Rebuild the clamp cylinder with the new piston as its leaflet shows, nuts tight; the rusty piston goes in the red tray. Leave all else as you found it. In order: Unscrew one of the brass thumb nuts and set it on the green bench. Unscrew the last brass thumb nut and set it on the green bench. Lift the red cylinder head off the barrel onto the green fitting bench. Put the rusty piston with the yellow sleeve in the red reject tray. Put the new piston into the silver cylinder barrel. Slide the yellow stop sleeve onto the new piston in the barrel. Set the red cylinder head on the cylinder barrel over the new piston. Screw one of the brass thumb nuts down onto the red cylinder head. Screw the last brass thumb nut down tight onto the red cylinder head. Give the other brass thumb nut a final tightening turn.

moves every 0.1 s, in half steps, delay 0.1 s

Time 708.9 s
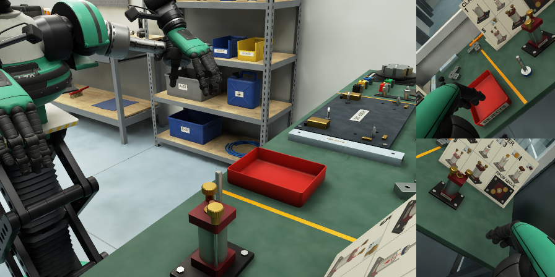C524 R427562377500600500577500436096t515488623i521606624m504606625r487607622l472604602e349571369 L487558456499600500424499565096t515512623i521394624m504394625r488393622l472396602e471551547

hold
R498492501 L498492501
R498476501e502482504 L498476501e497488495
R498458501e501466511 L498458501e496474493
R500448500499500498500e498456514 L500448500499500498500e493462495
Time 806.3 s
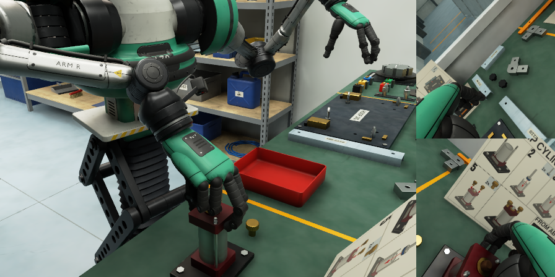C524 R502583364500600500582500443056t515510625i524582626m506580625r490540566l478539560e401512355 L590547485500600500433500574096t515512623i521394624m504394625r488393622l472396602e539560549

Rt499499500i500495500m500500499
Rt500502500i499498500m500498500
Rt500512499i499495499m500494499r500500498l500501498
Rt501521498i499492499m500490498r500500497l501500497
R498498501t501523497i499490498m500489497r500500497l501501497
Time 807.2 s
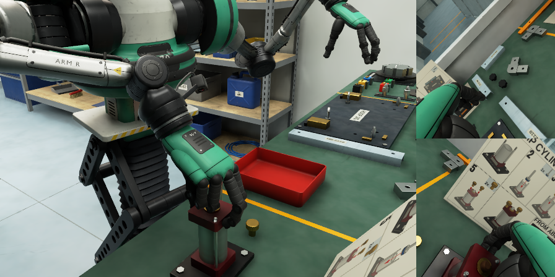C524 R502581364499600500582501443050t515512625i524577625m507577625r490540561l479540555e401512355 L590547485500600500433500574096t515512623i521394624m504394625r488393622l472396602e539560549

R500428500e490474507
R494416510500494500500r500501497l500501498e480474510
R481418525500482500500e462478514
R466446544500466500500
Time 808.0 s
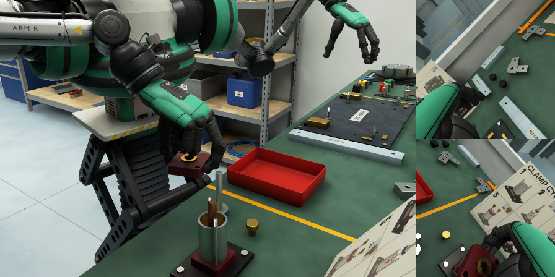C524 R492568377500600499598500481050t516512624i524577625m507577625r490542557l478542551e386511361 L589547485500600500433500574096t515512623i521394624m504394625r488393622l472396602e539560549

R470632535503420501500
R473632531502424499500
R475624530499432498500
R479602524499446498500
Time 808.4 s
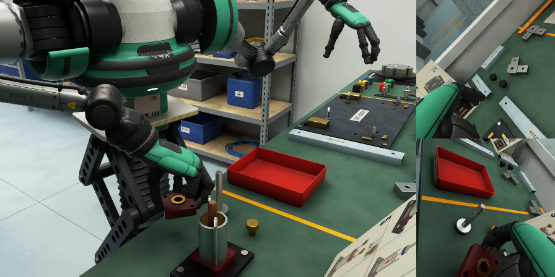C524 R486594384500600500594500534050t516512624i524577625m507577625r489542556l478542551e384519361 L590547485500600500433500574096t515512623i521394624m504394625r488393622l472396602e539560549

R486572516500464500500
R492544506500482500500
R499522503
R500508500
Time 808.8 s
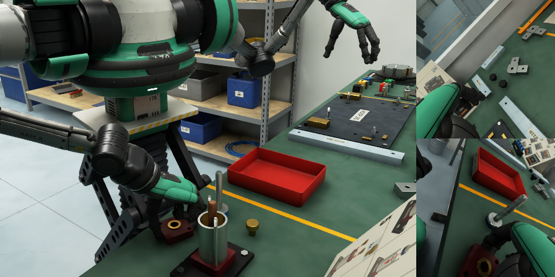C524 R483607387500600500584500554050t516512624i524577625m507577625r489542556l478542551e390523359 L590547485500600500433500574096t515512623i521394624m504394625r488393622l472396602e539560549

R500502500
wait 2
Rt500512499i500495499m499494499
Rt500501500i500500501m500499500
Rt500499500i500501500m500501500
R499500498t500499500i500502500m500502500
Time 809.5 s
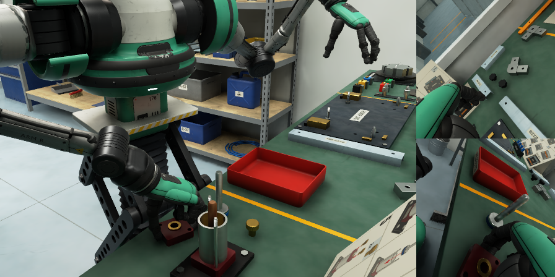C524 R484607387500600500584500554053t516509624i524578626m506577625r489542556l478542551e390523358 L590547485500600500433500574096t515512623i521394624m504394625r488393622l472396602e539560549

R497494499t500499500i500503500m500502500
R499482498t500498500i500503500m500503500
R500458500t500496500i500507500m500509500r500500503l501498502
R501432502t500498500m500507500r500499504l500499503
R501408502t499500500r501497504l500498506
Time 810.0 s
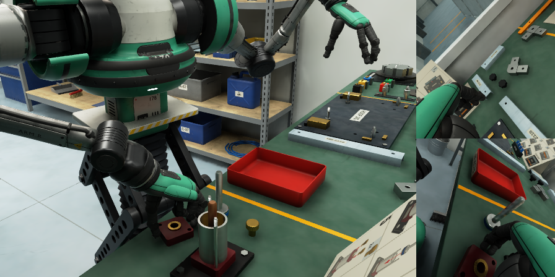C524 R483604387500600500584500554060t516507624i524582626m506582625r490542557l478541552e388522359 L590547485500600500433500574096t515512623i521394624m504394625r488393622l472396602e539560549

R500394500r500499505
R503390496502502499500r500500504l500500503
R510396488502508499500r500501503l501500502e487474506
R527418469501524502500r500500502
